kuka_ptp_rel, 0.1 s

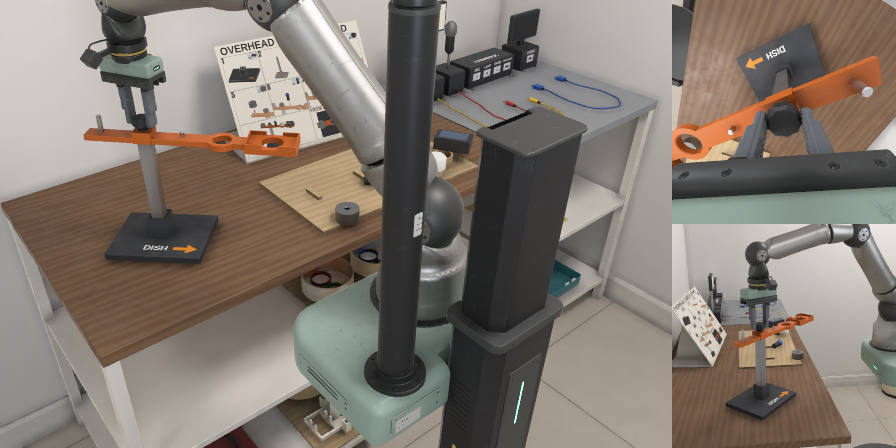R joints -29 33 -11 72 6 76 78, 591 218 287, 0 0 -100, 87 49 0, 37. Torso joints 492. Base. Camera -552 616 809, 66 -50 -56, -61 -79 -1

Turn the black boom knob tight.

PTP_REL {A1 -1.57, A2 0.27, A3 -2.53, A4 -0.05, A5 1.43, A6 0.14, A7 11.98}
GRIP(26.9)
